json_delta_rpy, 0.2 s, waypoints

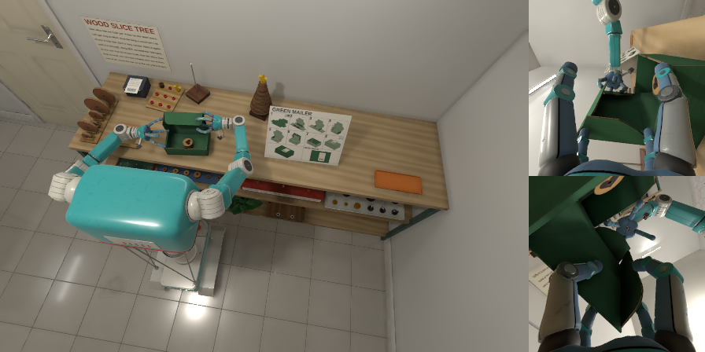R 555 -87 959, -9 100 -1, -29 -1 96, 58, tips 0 -35 123, 37 0 123, 0 36 123, -36 0 123. L 478 96 929, 8 -99 6, -70 -10 -71, 126, tips 0 71 124, 73 0 123, 0 -73 123, -73 0 124. Base. Camera -318 -480 2176, 45 1 -90, 12 -99 5

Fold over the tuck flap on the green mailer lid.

{"right": {"position": {"x": 1.4, "y": 0.5, "z": -14.8}, "rotation": {"roll": -1.7, "pitch": 11.8, "yaw": -0.7}, "grip": 0.35, "thumb": {"thumb_x": 0.0, "thumb_y": -1.6, "thumb_z": 0.3}, "index": {"index_x": 0.2, "index_y": 0.0, "index_z": 0.0}, "middle": {"middle_x": 0.0, "middle_y": -10.1, "middle_z": -3.0}, "ring": {"ring_x": -0.7, "ring_y": 0.0, "ring_z": 0.0}}, "left": {"position": {"x": -1.6, "y": 1.0, "z": -17.9}, "rotation": {"roll": 1.6, "pitch": 0.7, "yaw": -0.4}, "thumb": {"thumb_x": 0.0, "thumb_y": 23.7, "thumb_z": -14.3}, "index": {"index_x": -0.1, "index_y": 0.0, "index_z": 0.1}, "middle": {"middle_x": 0.0, "middle_y": 0.4, "middle_z": 0.5}, "ring": {"ring_x": -18.8, "ring_y": 0.0, "ring_z": -11.3}}}
